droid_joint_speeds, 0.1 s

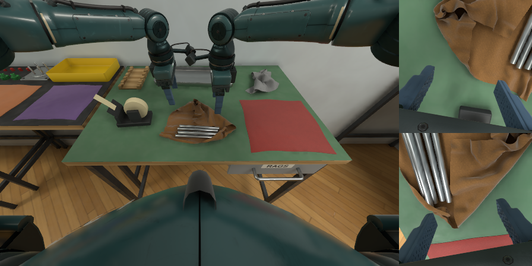R joints 110 17 -110 82 111 -80 -31, 501 -58 923, 0 -1 -100, 100 0 0, 79. L joints 109 23 -111 78 109 -74 -40, 555 97 920, 10 -9 -99, -100 1 -10, 80. Torso joints 303. Base. Head 0 50. Camera 106 0 1226, 64 0 -77, 0 -100 0

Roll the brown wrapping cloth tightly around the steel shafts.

[-0.07, -0.02, 0.03, -0.05, -0.01, 0.07, -0.02, 0.31, 0.00, 0.04, 0.00, 0.03, 0.00, -0.01, -0.01, 0.28, 0.000, 0.000, 0.000, 0.00, 0.00, 0.00]
